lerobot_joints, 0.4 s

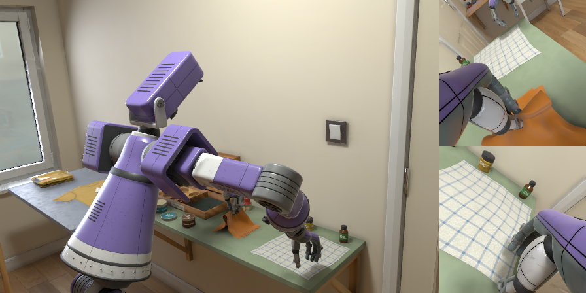R joints 64 94 -81 124 21 -33 75, 370 -382 53, 0 0 -100, 100 -7 0, 44, tips 15 17 125, 21 76 125, 4 76 125, -12 77 122. L joints 97 37 -92 93 99 -48 -43, 473 26 81, 1 0 -100, 0 100 0, 0, tips 16 -38 125, 21 -52 126, 4 -54 126, -13 -47 122. Torso joints 442. Base. Camera -574 -982 730, 68 69 -24, 70 -71 -6
{"right_j1.pos": 63.7, "right_j2.pos": 94.4, "right_j3.pos": -80.6, "right_j4.pos": 123.8, "right_j5.pos": 21.1, "right_j6.pos": -33.5, "right_j7.pos": 75.4, "right_grip.pos": 46, "right_thumb_x.pos": 14.8, "right_thumb_y.pos": 17.0, "right_thumb_z.pos": 124.7, "right_index_x.pos": 21.2, "right_index_y.pos": 75.9, "right_index_z.pos": 125.4, "right_middle_x.pos": 3.9, "right_middle_y.pos": 76.5, "right_middle_z.pos": 125.2, "right_ring_x.pos": -12.3, "right_ring_y.pos": 76.7, "right_ring_z.pos": 121.7, "left_j1.pos": 97.1, "left_j2.pos": 36.5, "left_j3.pos": -92.5, "left_j4.pos": 93.5, "left_j5.pos": 98.9, "left_j6.pos": -47.8, "left_j7.pos": -42.6, "left_grip.pos": 0, "left_thumb_x.pos": 15.8, "left_thumb_y.pos": -38.3, "left_thumb_z.pos": 125.2, "left_index_x.pos": 21.3, "left_index_y.pos": -52.5, "left_index_z.pos": 126.1, "left_middle_x.pos": 4.1, "left_middle_y.pos": -53.6, "left_middle_z.pos": 126.2, "left_ring_x.pos": -12.8, "left_ring_y.pos": -47.1, "left_ring_z.pos": 121.6, "t1.pos": 441.6, "forward.pos": 0.0, "left.pos": 0.0, "turn_left.pos": 0.0}

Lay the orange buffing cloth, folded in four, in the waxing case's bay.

{"right_j1.pos": 63.7, "right_j2.pos": 94.4, "right_j3.pos": -80.6, "right_j4.pos": 123.8, "right_j5.pos": 21.1, "right_j6.pos": -33.5, "right_j7.pos": 75.4, "right_grip.pos": 46, "right_thumb_x.pos": 14.8, "right_thumb_y.pos": 17.5, "right_thumb_z.pos": 124.8, "right_index_x.pos": 21.2, "right_index_y.pos": 76.2, "right_index_z.pos": 125.8, "right_middle_x.pos": 4.4, "right_middle_y.pos": 75.9, "right_middle_z.pos": 125.6, "right_ring_x.pos": -12.3, "right_ring_y.pos": 76.7, "right_ring_z.pos": 121.6, "left_j1.pos": 98.0, "left_j2.pos": 36.7, "left_j3.pos": -92.4, "left_j4.pos": 93.9, "left_j5.pos": 99.5, "left_j6.pos": -48.5, "left_j7.pos": -42.2, "left_grip.pos": 0, "left_thumb_x.pos": 16.2, "left_thumb_y.pos": -53.0, "left_thumb_z.pos": 120.3, "left_index_x.pos": 20.2, "left_index_y.pos": -42.5, "left_index_z.pos": 122.3, "left_middle_x.pos": 4.6, "left_middle_y.pos": -48.4, "left_middle_z.pos": 123.8, "left_ring_x.pos": -12.6, "left_ring_y.pos": -47.6, "left_ring_z.pos": 121.6, "t1.pos": 441.2, "forward.pos": -0.1, "left.pos": 0.2, "turn_left.pos": 0.0}
